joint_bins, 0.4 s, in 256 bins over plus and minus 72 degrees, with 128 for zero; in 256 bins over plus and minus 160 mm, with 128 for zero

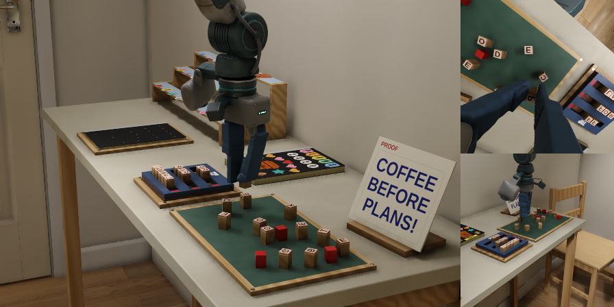R joints 2 53 90 0 37 0, 641 -19 70, 0 0 -100, 3 100 0, 15. Torso joints 266. Camera -233 -922 502, 66 69 -30, 73 -69 0

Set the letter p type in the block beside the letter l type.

116 125 135 128 124 75 31 128
